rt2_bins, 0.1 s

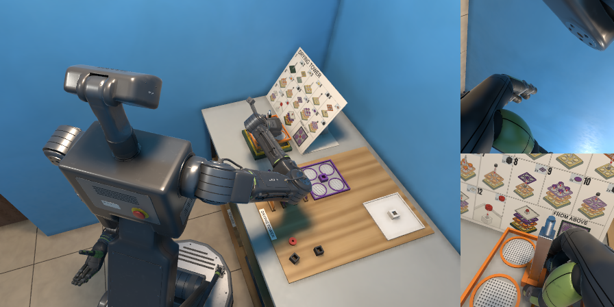R 583 -265 886, 39 24 -89, 56 -83 2, 14, tips 15 26 124, 15 66 125, 7 45 63, -10 43 56, -22 42 51. L -144 284 701, -64 16 75, 77 15 62, 96, tips 15 12 123, 21 -106 124, 4 -106 125, -13 -107 122, -28 -104 102. Base. Camera -364 -386 1854, 61 19 -77, 29 -96 -1

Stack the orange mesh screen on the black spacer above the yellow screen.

0 128 128 128 128 128 128 219 128 122 129 128 134 129 128 128 128 128 128 128 128 128 128 128 128 128 128 128 128 0 128 128 128 128 128 128 128 128 128 128 128 128 128 128 128 128 128 128
